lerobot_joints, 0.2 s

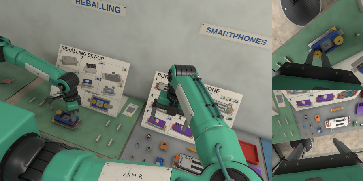R joints 9 114 -1 116 115 -87 23, 417 -489 256, 0 0 -100, 0 -100 0, 110. L joints 91 14 -98 110 -92 83 -130, 450 -43 61, 0 0 -100, 72 69 0, 26. Torso joints 610. Base. Camera -125 -485 793, 76 19 -61, 32 -94 11
{"right_j1.pos": 8.6, "right_j2.pos": 114.0, "right_j3.pos": -0.8, "right_j4.pos": 115.8, "right_j5.pos": 114.9, "right_j6.pos": -87.0, "right_j7.pos": 23.2, "right_grip.pos": 100, "left_j1.pos": 91.2, "left_j2.pos": 13.8, "left_j3.pos": -97.7, "left_j4.pos": 109.6, "left_j5.pos": -91.8, "left_j6.pos": 82.5, "left_j7.pos": -130.1, "left_grip.pos": 24, "t1.pos": 609.8, "forward.pos": 0.0, "left.pos": 0.0, "turn_left.pos": 0.0}

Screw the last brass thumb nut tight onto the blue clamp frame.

{"right_j1.pos": 8.6, "right_j2.pos": 114.0, "right_j3.pos": -0.8, "right_j4.pos": 115.9, "right_j5.pos": 114.9, "right_j6.pos": -86.9, "right_j7.pos": 23.3, "right_grip.pos": 100, "left_j1.pos": 91.5, "left_j2.pos": 13.7, "left_j3.pos": -98.2, "left_j4.pos": 109.7, "left_j5.pos": -91.6, "left_j6.pos": 82.3, "left_j7.pos": -157.0, "left_grip.pos": 14, "t1.pos": 610.5, "forward.pos": -0.1, "left.pos": 0.1, "turn_left.pos": 0.0}
